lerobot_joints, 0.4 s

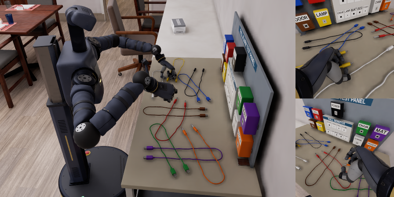R joints 74 86 -54 131 -91 62 -118, 441 -249 224, 3 50 -87, 100 -7 0, 14, tips 18 26 107, 18 67 108, 6 43 75, -10 40 67, -21 39 59. L joints 54 65 -65 93 104 -44 2, 544 256 3, -18 -47 -87, -93 36 0, 14, tips 17 -26 106, 17 -68 107, 6 -43 74, -10 -40 66, -21 -39 60. Torso joints 594. Base. Camera 271 -1287 941, 7 82 -57, 99 -11 -4
{"right_j1.pos": 74.4, "right_j2.pos": 86.1, "right_j3.pos": -53.8, "right_j4.pos": 131.0, "right_j5.pos": -90.6, "right_j6.pos": 61.9, "right_j7.pos": -117.6, "right_grip.pos": 15, "right_thumb_x.pos": 17.5, "right_thumb_y.pos": 26.1, "right_thumb_z.pos": 106.6, "right_index_x.pos": 17.6, "right_index_y.pos": 67.4, "right_index_z.pos": 107.8, "right_middle_x.pos": 6.1, "right_middle_y.pos": 43.4, "right_middle_z.pos": 74.5, "right_ring_x.pos": -9.9, "right_ring_y.pos": 40.0, "right_ring_z.pos": 66.6, "right_little_x.pos": -21.3, "right_little_y.pos": 39.0, "right_little_z.pos": 59.2, "left_j1.pos": 53.8, "left_j2.pos": 64.6, "left_j3.pos": -64.7, "left_j4.pos": 93.5, "left_j5.pos": 103.9, "left_j6.pos": -44.2, "left_j7.pos": 1.8, "left_grip.pos": 15, "left_thumb_x.pos": 17.5, "left_thumb_y.pos": -26.1, "left_thumb_z.pos": 106.2, "left_index_x.pos": 17.2, "left_index_y.pos": -67.5, "left_index_z.pos": 107.3, "left_middle_x.pos": 6.2, "left_middle_y.pos": -43.4, "left_middle_z.pos": 74.5, "left_ring_x.pos": -9.7, "left_ring_y.pos": -40.1, "left_ring_z.pos": 66.4, "left_little_x.pos": -21.5, "left_little_y.pos": -38.9, "left_little_z.pos": 60.0, "t1.pos": 593.8, "forward.pos": 0.0, "left.pos": 0.0, "turn_left.pos": 0.0}

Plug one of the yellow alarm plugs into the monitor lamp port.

{"right_j1.pos": 74.3, "right_j2.pos": 86.1, "right_j3.pos": -53.8, "right_j4.pos": 130.9, "right_j5.pos": -90.6, "right_j6.pos": 61.9, "right_j7.pos": -117.6, "right_grip.pos": 15, "right_thumb_x.pos": 17.5, "right_thumb_y.pos": 25.9, "right_thumb_z.pos": 106.7, "right_index_x.pos": 17.6, "right_index_y.pos": 67.5, "right_index_z.pos": 107.9, "right_middle_x.pos": 6.1, "right_middle_y.pos": 43.5, "right_middle_z.pos": 74.7, "right_ring_x.pos": -9.9, "right_ring_y.pos": 40.1, "right_ring_z.pos": 66.8, "right_little_x.pos": -21.1, "right_little_y.pos": 39.0, "right_little_z.pos": 59.0, "left_j1.pos": 53.3, "left_j2.pos": 64.6, "left_j3.pos": -64.9, "left_j4.pos": 93.6, "left_j5.pos": 103.3, "left_j6.pos": -43.3, "left_j7.pos": 2.4, "left_grip.pos": 15, "left_thumb_x.pos": 17.6, "left_thumb_y.pos": -25.8, "left_thumb_z.pos": 106.1, "left_index_x.pos": 17.0, "left_index_y.pos": -67.6, "left_index_z.pos": 107.3, "left_middle_x.pos": 6.2, "left_middle_y.pos": -43.5, "left_middle_z.pos": 74.8, "left_ring_x.pos": -9.7, "left_ring_y.pos": -40.1, "left_ring_z.pos": 66.5, "left_little_x.pos": -21.2, "left_little_y.pos": -38.4, "left_little_z.pos": 59.5, "t1.pos": 593.8, "forward.pos": 0.0, "left.pos": 0.0, "turn_left.pos": 0.0}
